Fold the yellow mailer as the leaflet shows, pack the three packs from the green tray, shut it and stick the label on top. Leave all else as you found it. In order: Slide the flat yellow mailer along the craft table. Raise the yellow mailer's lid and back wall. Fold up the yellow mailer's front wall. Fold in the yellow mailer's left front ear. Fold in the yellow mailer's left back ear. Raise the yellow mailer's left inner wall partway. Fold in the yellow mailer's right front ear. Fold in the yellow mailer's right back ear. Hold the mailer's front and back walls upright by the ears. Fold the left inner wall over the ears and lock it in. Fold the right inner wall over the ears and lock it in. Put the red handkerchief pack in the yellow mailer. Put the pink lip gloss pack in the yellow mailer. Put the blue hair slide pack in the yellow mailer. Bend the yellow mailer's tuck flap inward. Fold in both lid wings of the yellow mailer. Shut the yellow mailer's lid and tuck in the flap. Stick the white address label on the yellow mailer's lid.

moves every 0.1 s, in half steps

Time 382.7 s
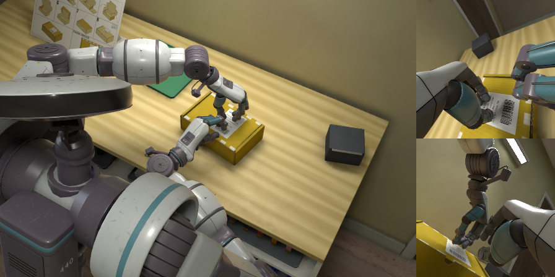C551 R521814505566554552536417542016t521540653i530576655m506576655e546821376 L531824528500600500400500503018t521461653i529423654m506423654e393761522

R516478450491500509500e526488466 L477516464500504500500
R520478453491502509500e527488470 L488532484t500501500
R521480455491502509500 L499536496
R520480455489500508500 L502526500
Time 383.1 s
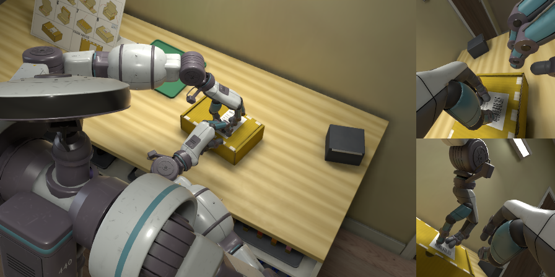C551 R524809495563562548541422547016t521540653i530576655m506576655e551818369 L529827525500600500400500504020t522463653i529423654m506422654e390763521

R520478453489500508500 L500518498i500499501
R521480455491500507500 L495500495500502500500m500500501
R518480462493500507500 L490482488
R515482468493502505500e519488483 L481486479i501499500e477488502
